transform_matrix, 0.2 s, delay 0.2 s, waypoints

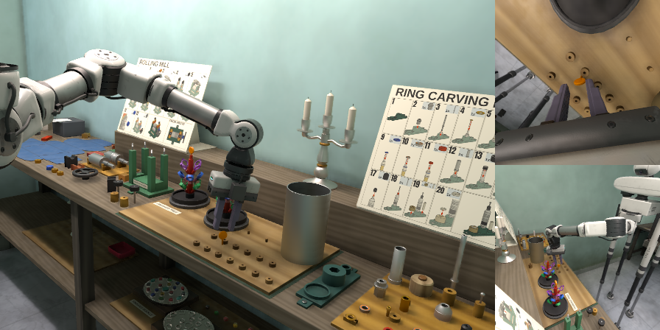R 685 -158 62, -15 12 -98, 78 -59 -19, 27. Camera -34 -705 461, 80 54 -27, 58 -81 7
matrix: 0.604 0.782 -0.150 0.685 0.797 -0.593 0.116 -0.158 0.002 -0.189 -0.982 0.062; gripper: 0.027

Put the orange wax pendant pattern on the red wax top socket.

matrix: 0.611 0.778 -0.147 0.685 0.792 -0.600 0.116 -0.157 0.002 -0.187 -0.982 0.040
